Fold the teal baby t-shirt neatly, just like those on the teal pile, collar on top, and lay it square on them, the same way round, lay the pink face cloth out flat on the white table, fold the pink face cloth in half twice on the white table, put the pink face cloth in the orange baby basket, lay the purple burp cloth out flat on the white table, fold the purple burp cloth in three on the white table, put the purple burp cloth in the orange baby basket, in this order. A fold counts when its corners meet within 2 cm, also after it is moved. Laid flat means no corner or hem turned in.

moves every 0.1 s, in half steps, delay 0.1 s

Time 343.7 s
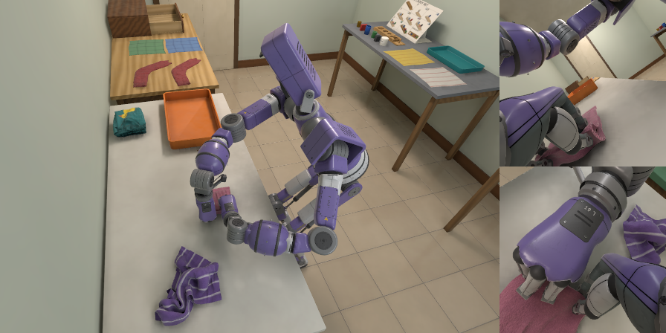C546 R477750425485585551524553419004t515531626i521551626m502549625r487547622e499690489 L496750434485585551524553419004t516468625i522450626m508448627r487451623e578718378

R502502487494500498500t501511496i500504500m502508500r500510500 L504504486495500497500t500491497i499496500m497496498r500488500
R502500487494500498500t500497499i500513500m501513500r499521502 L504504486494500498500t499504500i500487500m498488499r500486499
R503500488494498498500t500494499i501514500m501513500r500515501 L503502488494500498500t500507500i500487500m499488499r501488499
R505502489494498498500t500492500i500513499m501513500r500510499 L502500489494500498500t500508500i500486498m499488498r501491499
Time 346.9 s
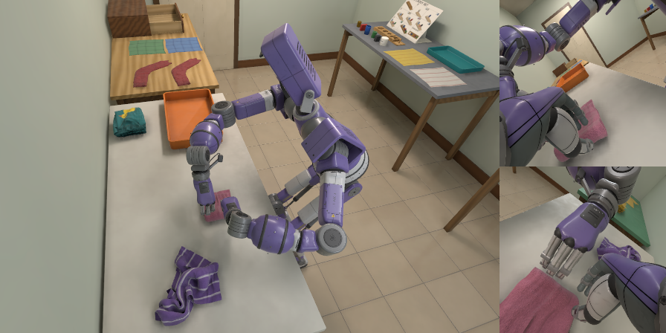C546 R477736426495598517528517406025t515527624i521567625m504567625r487568621e488688509 L500741419492596528527530408024t515473625i521434625m504434625r488433621e580706371

R496498583478500493500 L501494498497500498500
R499498583478500493500 L501494498
R502500578477500492500 L501496498496500499500
R504500572477500492500
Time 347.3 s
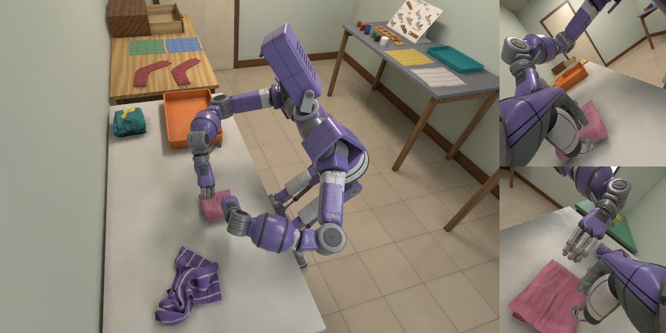C546 R477735442499600500529501404025t515527624i521567625m504567625r487568621e484695532 L501740419493596527528527408024t515473625i521434625m504434625r488433621e579706371

R507504566477500492500 L501500498496500499500
R511508560477502492500
R513514556477504492500 L501500498497502498500
R516520553475504491500
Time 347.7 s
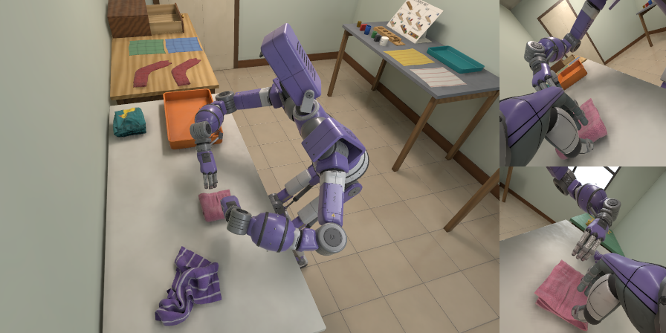C546 R479736455504598483527482405025t515527624i521567625m504567625r487568621e488702553 L501740418493597524528525407024t515473625i521434625m504434625r488433621e579705371

R521526552475506491500 L499500497496500499500
R523530549474506493500
R527530544476506494500 L501500498496500499500
R522528536477506495500
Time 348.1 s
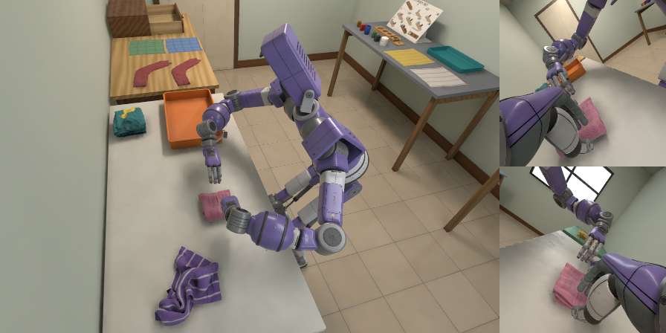C546 R483741465508593465522464409025t515527624i521567625m504567625r487568621e498709569 L501740418494597522528523407024t515473625i521434625m504434625r488433621e579705371

R519524526483506496500 L500500500498500499500
R514518519488504497500
hold
hold
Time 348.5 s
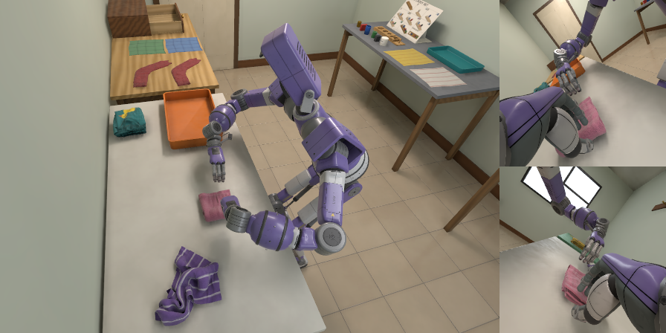C546 R487745470509588454517453413025t515527624i521567625m504567625r487568621e506714578 L501740418494598520528521406024t515473625i521434625m504434625r488433621e578705371

hold
hold
R501500498500504500500
R502500497500508500500
R503498492503512499500e496488507
